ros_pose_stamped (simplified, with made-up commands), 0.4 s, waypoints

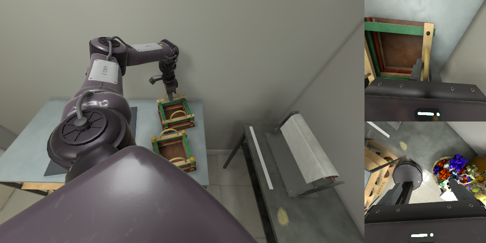R 380 -342 415, 0 0 -100, 0 -100 0, 110. L 456 591 108, 0 0 -100, 40 92 0, 16. Base. Head 50 52. Camera 103 59 696, 39 47 -79, 77 -64 0
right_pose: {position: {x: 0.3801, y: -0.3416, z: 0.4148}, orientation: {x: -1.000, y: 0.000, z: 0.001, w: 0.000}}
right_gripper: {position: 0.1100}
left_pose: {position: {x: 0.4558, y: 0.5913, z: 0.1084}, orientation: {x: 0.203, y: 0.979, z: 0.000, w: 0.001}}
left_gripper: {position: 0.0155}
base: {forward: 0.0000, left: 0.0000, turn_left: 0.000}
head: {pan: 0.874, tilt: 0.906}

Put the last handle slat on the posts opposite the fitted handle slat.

right_pose: {position: {x: 0.3804, y: -0.3415, z: 0.4147}, orientation: {x: -1.000, y: 0.000, z: 0.002, w: 0.000}}
left_pose: {position: {x: 0.4563, y: 0.5914, z: 0.0902}, orientation: {x: 0.203, y: 0.979, z: 0.001, w: 0.001}}
left_gripper: {position: 0.0000}
base: {forward: 0.0000, left: 0.0001, turn_left: 0.000}
head: {pan: 0.872, tilt: 0.906}
